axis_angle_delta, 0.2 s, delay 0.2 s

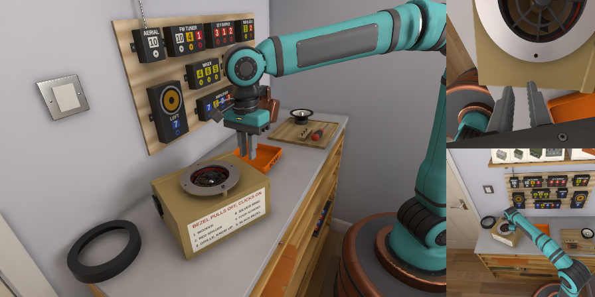R 584 312 995, 0 -1 -100, 96 -28 1, 18. Camera 377 824 1301, 43 -78 -46, -90 -43 -10

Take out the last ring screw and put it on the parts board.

position: 1.8 10.8 0.4; rotation: 0.03 0.02 -1.00 15.2
